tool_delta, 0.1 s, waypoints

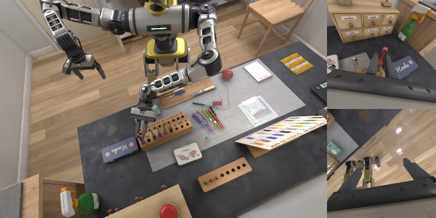R -419 581 525, 0 100 0, -100 0 6, 110. L -176 678 240, -22 47 -86, -97 0 25, 18. Base. Camera 835, -9 87 48, 99 10 0

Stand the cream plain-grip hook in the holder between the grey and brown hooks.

R500499500 L501500500500500501500 B500501500
